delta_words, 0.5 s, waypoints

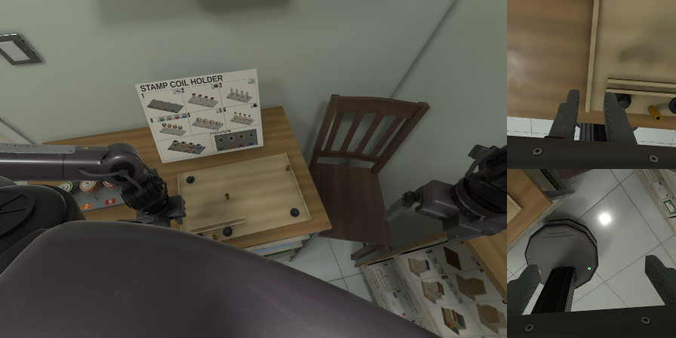R 344 434 135, 0 100 0, 93 0 -38, 110. L -239 628 205, 0 100 0, 97 0 22, 25. Base. Head 22 58. Camera 727, 0 85 53, 100 0 0

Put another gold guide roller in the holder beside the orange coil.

R right 1 tipaway 0 L right 104 down 17 near 24 tipaway 0 B500500500
